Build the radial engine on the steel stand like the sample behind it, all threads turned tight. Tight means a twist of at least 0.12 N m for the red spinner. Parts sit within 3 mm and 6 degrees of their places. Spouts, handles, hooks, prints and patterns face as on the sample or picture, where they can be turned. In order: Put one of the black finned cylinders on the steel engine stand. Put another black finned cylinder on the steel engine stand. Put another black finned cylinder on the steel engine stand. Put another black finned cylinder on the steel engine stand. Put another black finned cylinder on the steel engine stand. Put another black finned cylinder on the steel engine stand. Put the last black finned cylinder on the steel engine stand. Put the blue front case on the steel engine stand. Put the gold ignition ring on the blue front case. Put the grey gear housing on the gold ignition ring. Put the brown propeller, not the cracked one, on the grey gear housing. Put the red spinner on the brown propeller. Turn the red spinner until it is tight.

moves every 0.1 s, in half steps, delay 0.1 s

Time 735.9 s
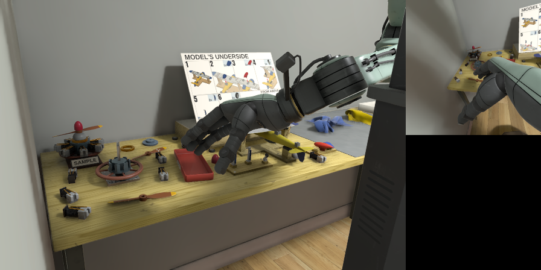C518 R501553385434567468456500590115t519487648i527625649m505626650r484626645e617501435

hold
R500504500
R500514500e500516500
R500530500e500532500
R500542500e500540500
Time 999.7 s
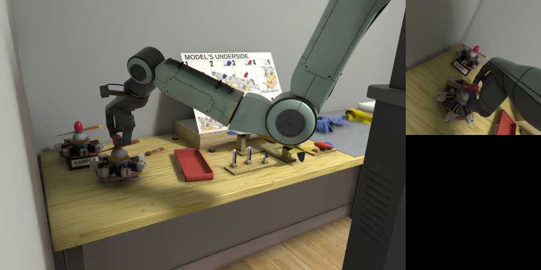C518 R442574452495600501445496584009t522536628i524575631m508554576r487552567e546541407

R501500498498574499500
R498500499498576499500
R498500499498580499500
R498500499498580499500
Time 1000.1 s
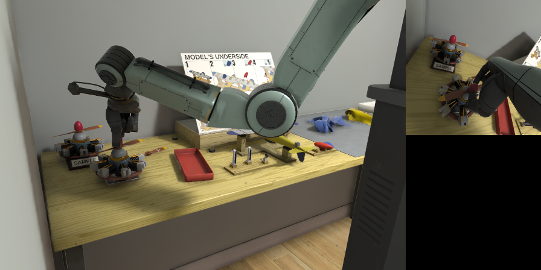C518 R442574452495600502499497600009t522536628i524575631m508554576r487552567e534537406

R498500499499568497500
R500500500499552497500
R500500500498530499500
hold
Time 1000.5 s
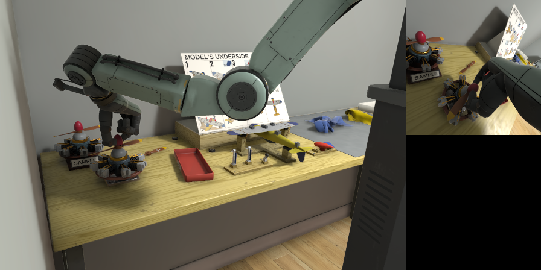C518 R442574451496600504542498591009t522536628i524575631m508554576r487552567e520528407

hold
Rt502506498i501494497
Rt500502499i500498499
Rt500499500i500501500
hold
R499500502499500497500t500499500
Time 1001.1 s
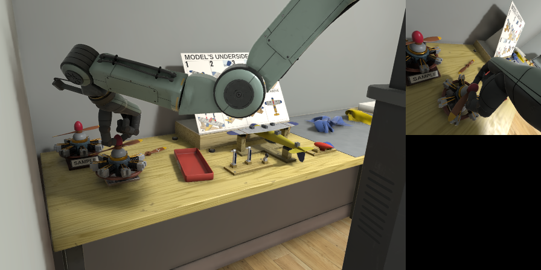C518 R442574451496600504546498589010t522535629i523576631m508554576r487552567e518527407

R498500504496500496500t500499500i500501500
R498502504496498496500t500497500i500502500
R499500502496494496500
R501500503496478498500
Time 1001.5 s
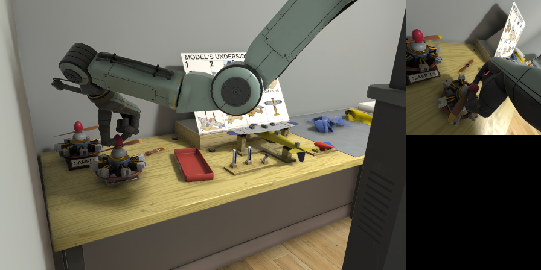C518 R442574452499600502545499589013t521533629i523577631m508554576r487552567e517526408

R501500503497458501500i500501500m500500501r500500501
R502500501499438502500t501501500i500501500m500499506r500498505
R501498503499424502500
R501500503499420502500t500501500
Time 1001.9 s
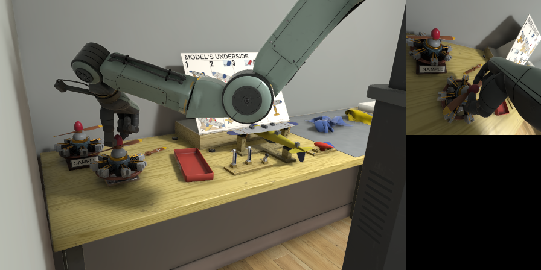C518 R442574452500600499516501599015t522532629i523579631m508554578r487551569e525532407

R501500503500422504500
R499502502500426504500
R499502502498428504500t499501499
R499500502498430504500
